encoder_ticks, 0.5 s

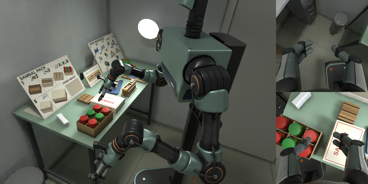R joints -11 20 129 11 -89 111, 442 -309 146, 46 -9 -88, -16 -99 1, 58, tips 0 -38 145, 12 37 147, -12 38 146. L joints -10 19 133 18 -86 96, 460 261 187, 57 -8 -82, -14 -99 0, 50, tips 0 34 145, 12 -32 146, -12 -33 147. Torso joints 756. Base. Camera 412 748 847, -17 -83 -54, -99 16 6
1921,2281,3512,2174,1032,3310,58,0,-38,145,12,37,147,-12,38,146,1934,2266,3565,2250,1072,3141,50,0,34,145,12,-32,146,-12,-33,147,756,0,0,2048

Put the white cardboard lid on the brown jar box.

1837,2540,3506,2291,1082,3667,58,0,-38,145,12,37,147,-12,37,146,1935,2266,3564,2250,1072,3140,49,0,34,145,12,-32,146,-12,-33,147,756,0,0,2048
